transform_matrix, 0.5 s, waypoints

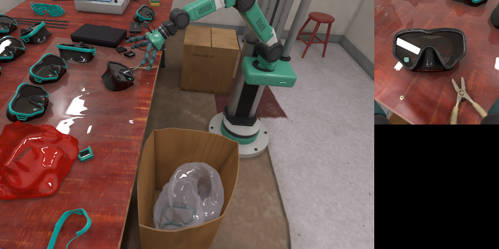R 397 -692 842, 39 -72 -57, -88 -47 0, 126, tips 18 -101 127, 18 101 129, -18 101 129, -18 -101 129. Camera 1338 -478 1373, -72 3 -70, -3 100 8
matrix: 0.268 -0.883 0.385 0.397 -0.505 -0.469 -0.724 -0.692 0.820 0.000 -0.572 0.842; gripper: 0.126; thumb: 0.018 -0.101 0.127; index: 0.018 0.101 0.129; middle: -0.018 0.101 0.129; ring: -0.018 -0.101 0.129

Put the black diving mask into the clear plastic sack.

matrix: 0.248 -0.900 0.358 0.424 -0.516 -0.435 -0.738 -0.712 0.820 -0.001 -0.572 0.815; thumb: 0.018 -0.101 0.126; index: 0.018 0.102 0.128; middle: -0.018 0.102 0.128; ring: -0.018 -0.102 0.128
